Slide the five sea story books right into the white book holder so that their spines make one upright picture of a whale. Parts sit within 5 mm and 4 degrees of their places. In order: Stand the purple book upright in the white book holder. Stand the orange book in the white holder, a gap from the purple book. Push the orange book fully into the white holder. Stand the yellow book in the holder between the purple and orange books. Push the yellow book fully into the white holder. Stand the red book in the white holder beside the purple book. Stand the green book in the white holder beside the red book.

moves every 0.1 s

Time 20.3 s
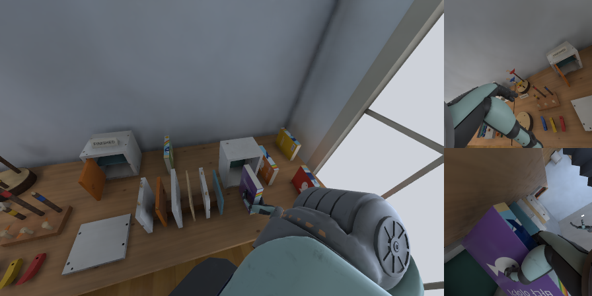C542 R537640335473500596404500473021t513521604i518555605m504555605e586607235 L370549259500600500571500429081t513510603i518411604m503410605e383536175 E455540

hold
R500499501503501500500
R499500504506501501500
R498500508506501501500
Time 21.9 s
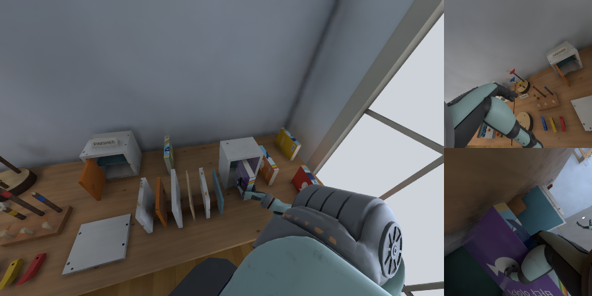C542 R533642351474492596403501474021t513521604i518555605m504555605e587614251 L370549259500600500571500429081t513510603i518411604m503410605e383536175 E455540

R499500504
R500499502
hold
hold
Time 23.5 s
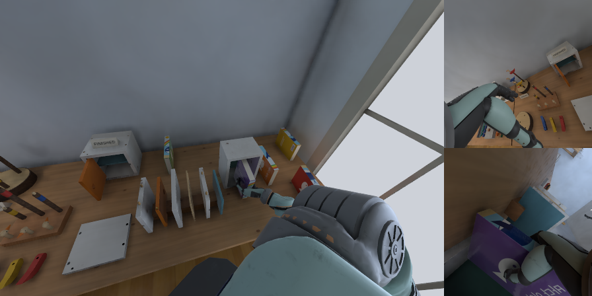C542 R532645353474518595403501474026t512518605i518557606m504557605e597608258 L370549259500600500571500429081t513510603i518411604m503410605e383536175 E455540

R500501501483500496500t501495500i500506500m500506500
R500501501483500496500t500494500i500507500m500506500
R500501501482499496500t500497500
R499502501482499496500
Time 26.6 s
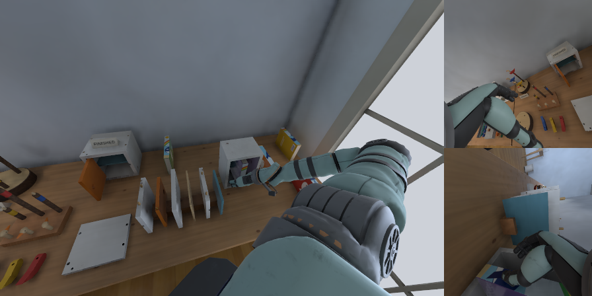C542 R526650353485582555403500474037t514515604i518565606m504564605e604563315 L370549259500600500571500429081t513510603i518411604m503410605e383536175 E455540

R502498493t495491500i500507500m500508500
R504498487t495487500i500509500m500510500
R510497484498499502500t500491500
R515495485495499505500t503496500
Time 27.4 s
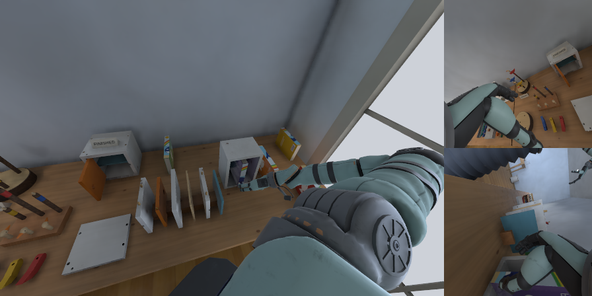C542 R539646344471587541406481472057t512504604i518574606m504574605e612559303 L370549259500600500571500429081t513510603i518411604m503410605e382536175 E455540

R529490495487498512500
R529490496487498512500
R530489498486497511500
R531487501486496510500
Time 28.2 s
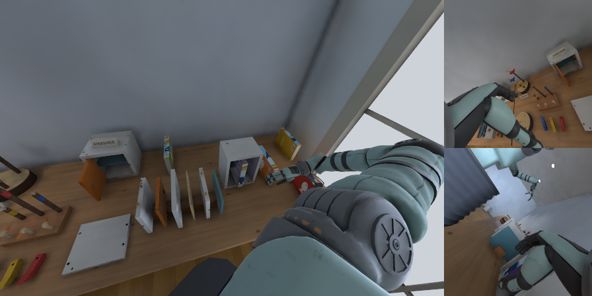C542 R566634346446584497418447479057t512505604i518574606m504574605e609556308 L370549259500600500571500429081t513510603i518411604m503410605e382536175 E455540

R524475532489490492500
R518475536492490488500
R513476538494490486500
R509477538497492484500
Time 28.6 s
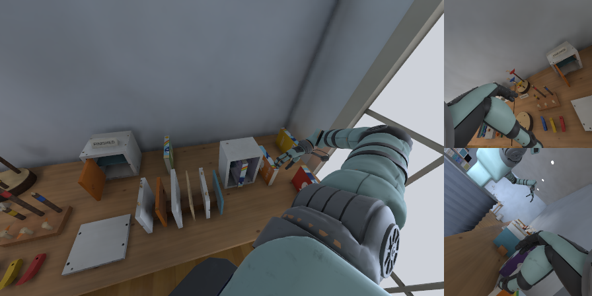C542 R575625361462590478414457473057t512505604i518574606m504574605e600556320 L370549259500600500571500429081t513510603i518411604m503410605e382536175 E455540

R503481537501495483500
R496485535505497484500
R489491529508501485500
R484496522511504487500
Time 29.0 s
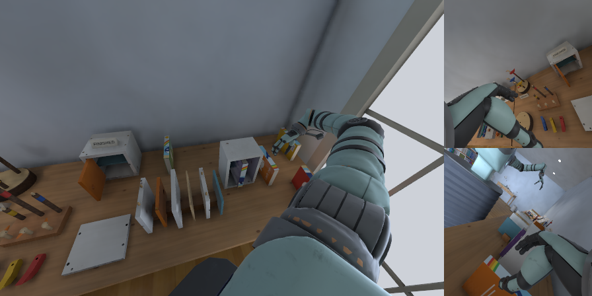C543 R574619376485597481408480468057t512505604i518574606m504574605e593556327 L370549259500600500571500429081t513510603i518411604m503410605e383535174 E455540

R482500517513505489500
R483504514512505491500
R487508510509504494500
R492511506506502497500
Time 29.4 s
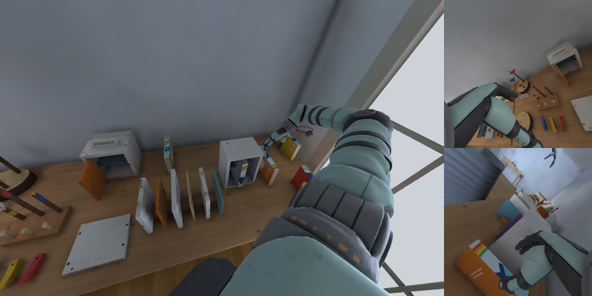C542 R568622383499600498404498472057t512505604i518574606m504574605e594551327 L370549259500600500571500429081t513510603i518411604m503410605e383535175 E455540

R497513502
R499513500
R500507499
hold
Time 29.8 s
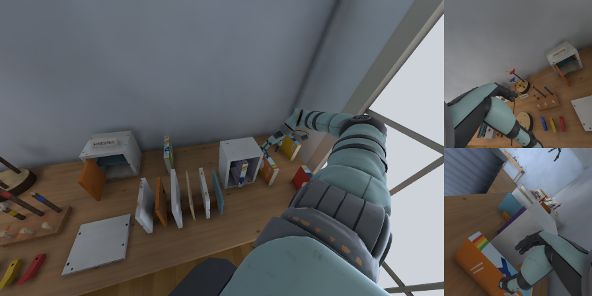C543 R567628384500600500404500473057t512505604i518574606m504574605e593555327 L370549259500600500571500429081t513510603i518411604m503410605e383535175 E455540

hold
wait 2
R500498498
hold
hold
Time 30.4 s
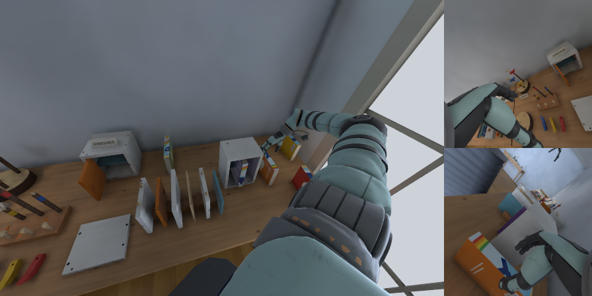C543 R567627384500600500404500473057t512505604i518574606m504574605e594554327 L370549259500600500571500429081t513510603i518411604m503410605e383535175 E455540

R499504498t500504500i500499500m500497500
R499512498500501499500t500506500i500497500m500495500
R499520499
R499525499t500505500i500497500m500495500
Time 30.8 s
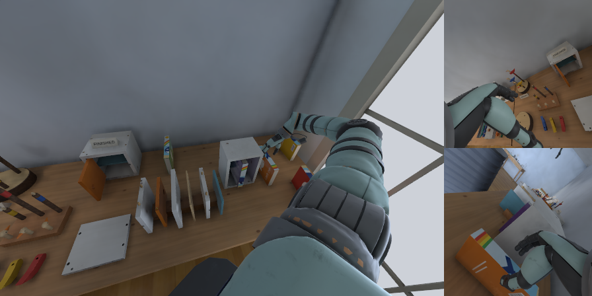C542 R567633384500600500404500473049t513509604i518572606m504570605e593559328 L370549259500600500571500429081t513510603i518411604m503410605e383535175 E455540

R500527499t500505500i500496500m500495500
R500527499m500495500
R500524499t500504500i500496500m500495500
R500519498t500504500i500495500m500495500
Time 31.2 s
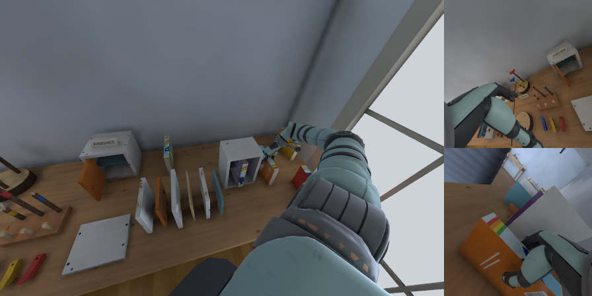C543 R566646384500600500404500473039t513514604i518568606m504564605e590569329 L370549259500600500571500429081t513510603i518411604m503410605e383535175 E455540

R500513498i500495500m500495500
R500507499t500503500i500494500m500495500
Rt500504500i500494500m500495500
R500499499i500493500m500495500
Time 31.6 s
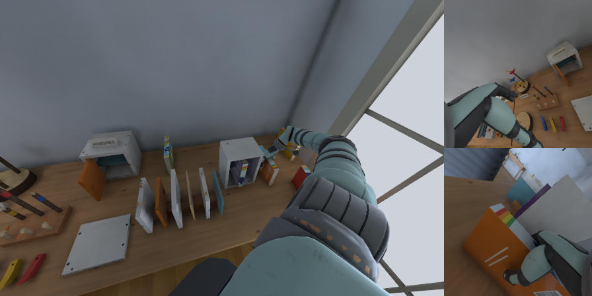C543 R566650384500600500404500473031t513517604i518562606m504559605e589573329 L370549259500600500571500429081t513510603i518411604m503410605e383535175 E455540

Rt500504500i500493500m500495500
Rt500504500i500493499m500500499
Rt500499500i500497499m500499499
Rt500508498i500494498m500497499
R500497499t501516496i499489497m500493499
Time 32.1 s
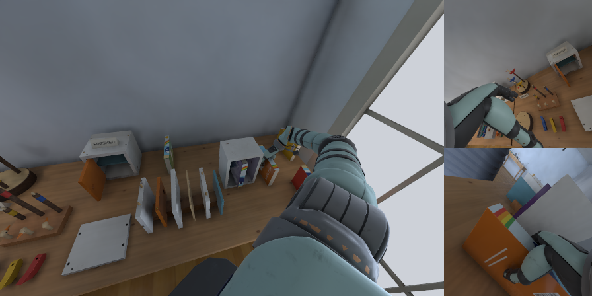C542 R566650384500600500404500473024t513519604i518556605m504556605e589573329 L370549259500600500571500429081t513510603i518411604m503410605e383535175 E455540

R500490499t502522493i499486495m500492497
R500481498
R501467498500500501500t502522493i500485495m500492497
R501456498500500503500
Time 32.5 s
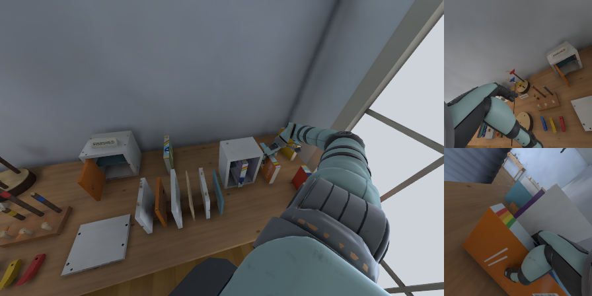C543 R566645383500600500404500473022t513521604i517555605m504555605e591567328 L370549259500600500571500429081t513510603i518411604m503410605e382535174 E455540

R503451495501502508500
R506452493501504514500e515475488
R508458494501504517500
R509464494501504518500
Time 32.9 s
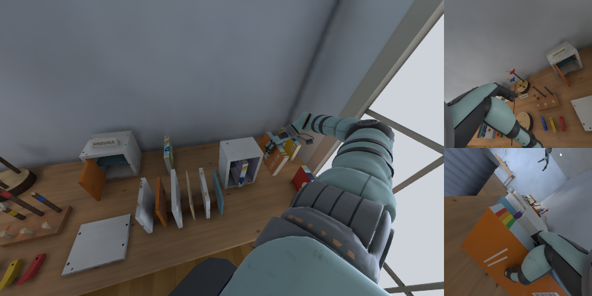C542 R568624382482598502404483478021t513521604i518554605m504555605e597555324 L370549259500600500571500429081t513510603i518411604m503410605e383535175 E455540

R509469494501504519500
R508471494501504519500
R507473493501504518500
R507474493501504517500
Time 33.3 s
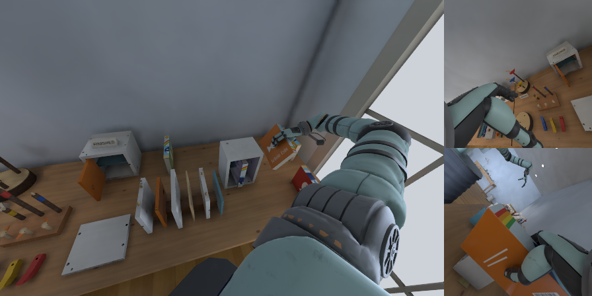C543 R571612380455589505412457483021t513520604i518554605m504555605e601554319 L370549259500600500571500429081t513510603i518411604m503410605e382536174 E455540

R507476493500504518500
R507477493500504518500
R507477493501504518500
R506478493501504518500
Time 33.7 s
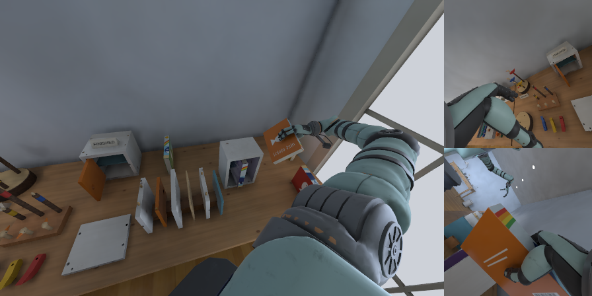C543 R573601378433574510426434488021t513520604i518554605m504555605e604557315 L370549259500600500571500429081t513510603i518411604m503410605e382536175 E455540

R506479493501504518500
R506479493501505518500
R506479493501505518500
R505480492501505518500
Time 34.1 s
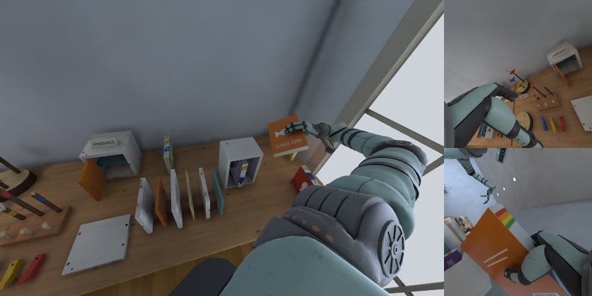C543 R576592376417553516446416492021t513520604i518554605m504555605e607562310 L370549259500600500571500429081t513510603i518411604m503410605e382536175 E455540

R504482492500505518500
R504484491500505517500
R504485490500505517500
R503486490499506518500
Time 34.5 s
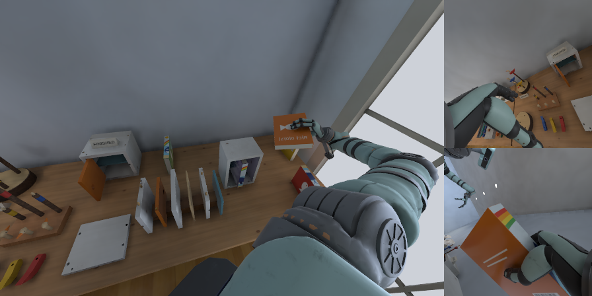C543 R577585374407529523469405495021t513520604i518554605m504554605e611565303 L370549259500600500571500429081t513510603i518411604m503410605e382536175 E455540

R502488490498506518500
R501490489498506517500
R500492487498507517500
R500494487497508516500
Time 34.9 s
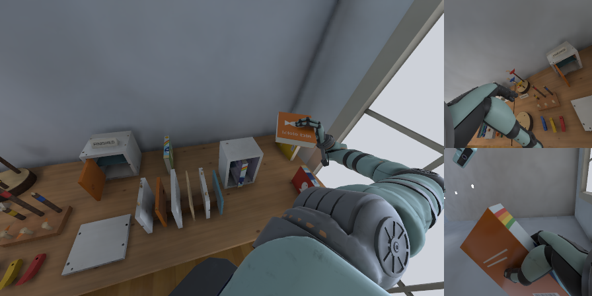C543 R578581370406504533495400501021t513520604i518553605m504554605e614570295 L370549259500600500571500429081t513510603i518411604m503410605e382536175 E455540

R499497486496508516500
R498500485496507516500
R496503484495508516500
R495505483494508515500
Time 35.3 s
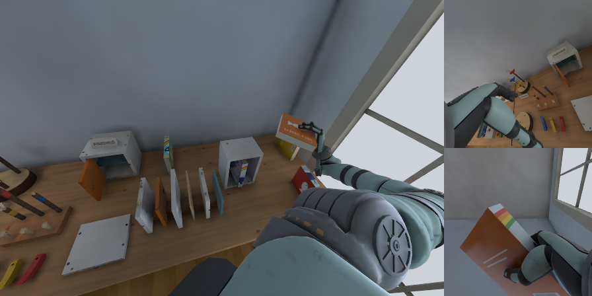C542 R577581365412485545521402507021t512520604i518553605m504554605e615575284 L370549259500600500571500429081t513510603i518411604m503410605e382536175 E455540

R494508482493508514500
R493511482492508514500
R492515481492508513500
R491518481491508512500
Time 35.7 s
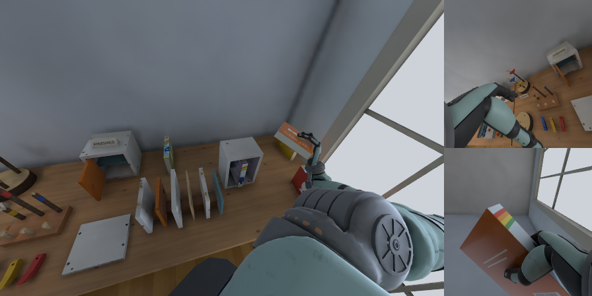C542 R575586359422474557540409514021t512520604i518553605m504554605e615581273 L370549259500600500571500429081t513510603i518411604m503410605e382536175 E455540

R490520481490508512500t504523493i499488496
R490523480489508511500
R489524480488507511500
R489524481488507511500e490514479
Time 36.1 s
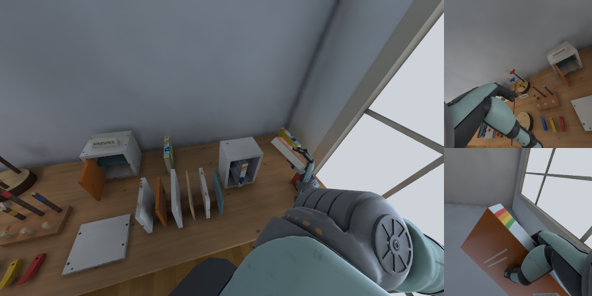C542 R571598350437472572560423522021t513520604i518554605m504554605e611589262 L370549259500600500571500429081t513510603i518411604m503410605e382536175 E455540

R489524482489507511500e489514480
R489524482489507511500e487515480
R489524483488507511500e486515480
R489524483488507512500e485514481
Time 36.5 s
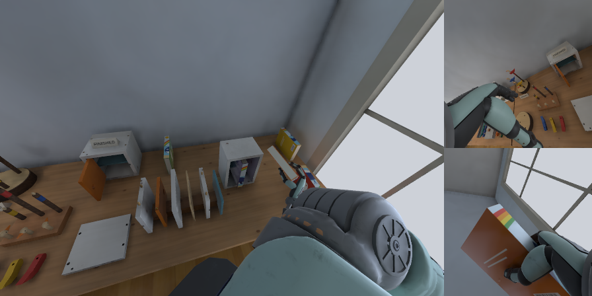C542 R566610343451476584575440527021t513520604i518554605m504554605e605596253 L370549259500600500571500429081t513510603i518411604m503410605e382536175 E455540

R488524484488507512500
R488523485488506512500
R488523487488505512500
R487522489488505513500
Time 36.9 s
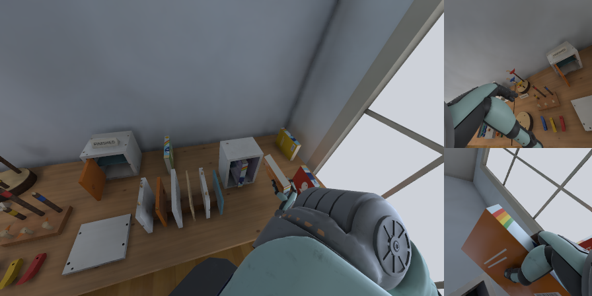C542 R562622337463484592588461528021t512520604i518554605m504554605e598602245 L370549259500600500571500429081t513510603i518411604m503410605e383536175 E455540

R487521492489504513500
R487520495489503514500
R487519498489502514500
R488518500490502513500
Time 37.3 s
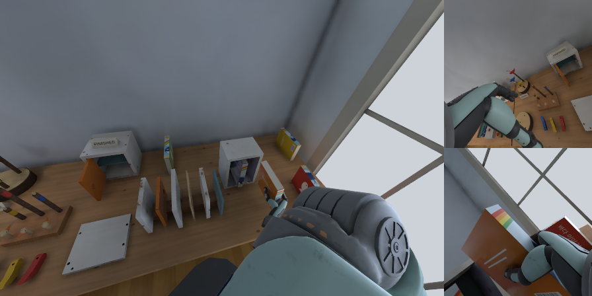C542 R556632334471494595595485528021t512520604i518554605m504554605e592606243 L370549259500600500571500429081t513510603i518411604m503410605e383536175 E455540

R489517503491502511500
R491514506494501508500
R494511509497500504500
R497508510
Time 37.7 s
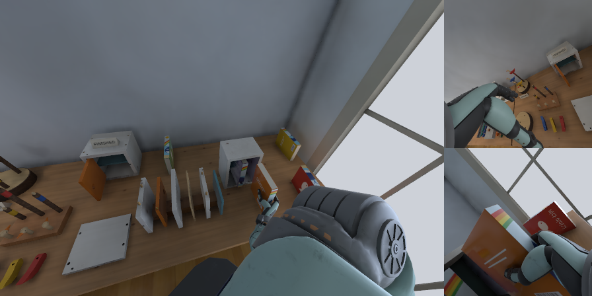C542 R552640337473500596596500527021t512520604i518554605m504554605e588611246 L370549259500600500571500429081t513510603i518411604m503410605e383536175 E455540

R499503506t505524493
hold
hold
R500498502501501502500
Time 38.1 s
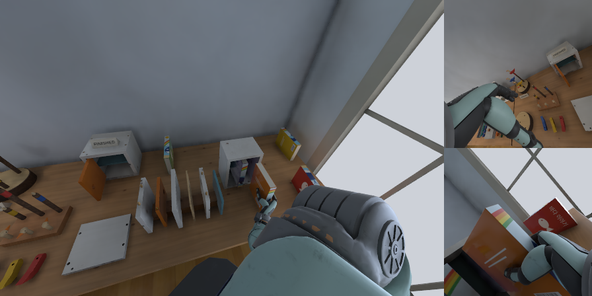C542 R551641339473500596596500527021t513520605i518554605m504555605e588612247 L370549259500600500571500429081t513510603i518411604m503410605e383536175 E455540

R499499505502503503500
R498499508502502503500
R497498511501501502500
R497498511
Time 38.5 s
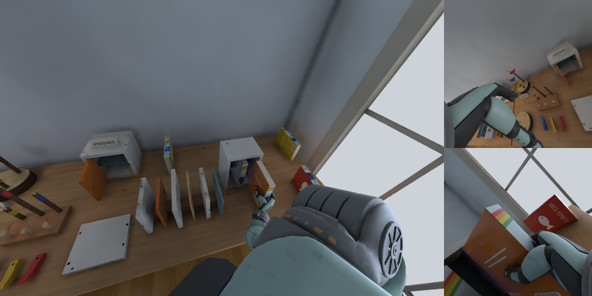C542 R550641343476497597597503524021t513521605i518554606m504555605e585615250 L370549259500600500571500429081t513510603i518411604m503410605e383536175 E455540

R497498510
R499498511
R499498512
R500498512
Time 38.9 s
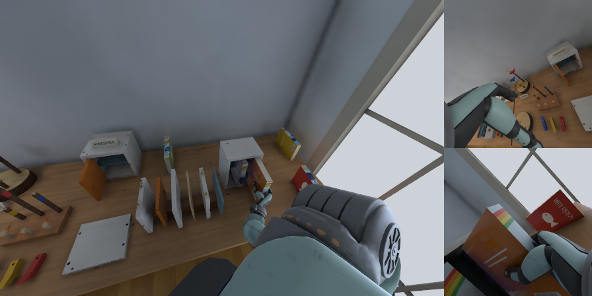C542 R549641348476497597597503524021t513521605i518554606m504555605e584617254 L370549259500600500571500429081t513510603i518411604m503410605e383536175 E455540

R500499512
R499499512
R499499511
R498500510
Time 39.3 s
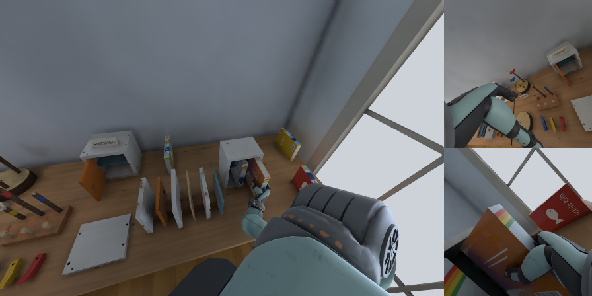C542 R548642353476497597597503524021t512521605i518554605m504555605e583618258 L370549259500600500571500429081t513510603i518411604m503410605e383536175 E455540

R498501509
R499500506
R500500504
hold
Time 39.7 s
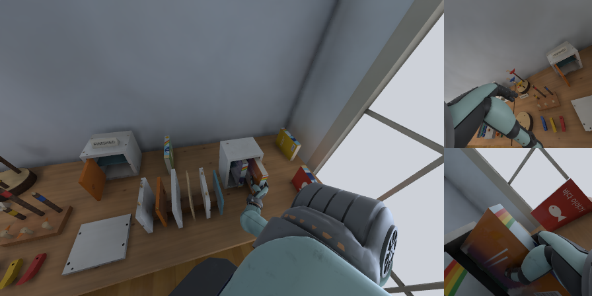C542 R548643356476497597597503524021t512521605i518554605m504555605e582620261 L370549259500600500571500429081t513510603i518411604m503410605e383536175 E455540

hold
hold
hold
R501498500
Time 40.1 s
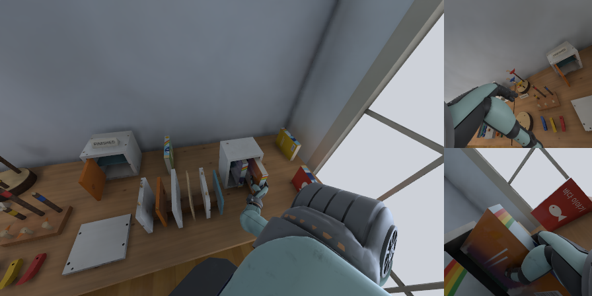C542 R548643357476497597597503524021t512521605i518554606m504555605e582620261 L370549259500600500571500429081t513510603i518411604m503410605e383536175 E455540

hold
hold
R501500500498500499500t504517495i499489497m500494498
R501500500495500498500t501506499i500496499m500498500
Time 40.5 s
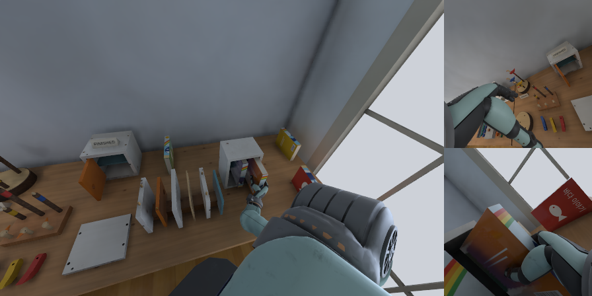C542 R548643357475498597597502525022t513520605i518554606m504555605e582620261 L370549259500600500571500429081t513510603i518411604m503410605e383536175 E455540

R502501500491500497500t499500500i500501500m500501500
R502502500487500497500t499499500i500501500m500501500
R502503501484499496500t499499500i500502500m500502500
R501503502483499495500t499498500i500502500m500503500e507496502
